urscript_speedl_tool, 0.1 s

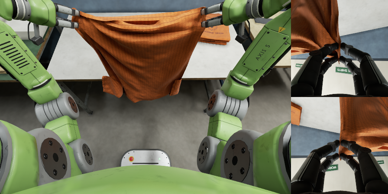R 214 288 459, -38 62 69, -87 0 -49, 0, tips 18 -5 148, 18 10 148, -18 7 148, -18 -8 148. L -250 288 452, 36 62 70, -89 0 46, 0, tips 19 8 148, 18 -8 149, -18 -10 148, -18 6 148. Base. Head 0 63. Camera 778, 0 89 45, 100 0 0

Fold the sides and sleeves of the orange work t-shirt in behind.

speedl(in_tool([-0.001, -0.002, 0.004, 0.00, 0.00, 0.00]), a=5) # right
rq_move(255) # right
set_thumb([0.000, 0.000, 0.000]) # right
set_index([0.000, 0.000, 0.000]) # right
set_middle([0.000, 0.000, 0.000]) # right
set_ring([0.000, 0.000, 0.000]) # right
speedl(in_tool([-0.001, 0.002, 0.004, 0.00, 0.00, 0.00]), a=5) # left
rq_move(255) # left
set_thumb([0.000, 0.000, 0.000]) # left
set_index([0.000, 0.000, 0.000]) # left
set_middle([0.000, 0.000, 0.000]) # left
set_ring([0.000, 0.000, 0.000]) # left
set_base([0.000, 0.000, 0.00])
set_head([0.00, 0.00])
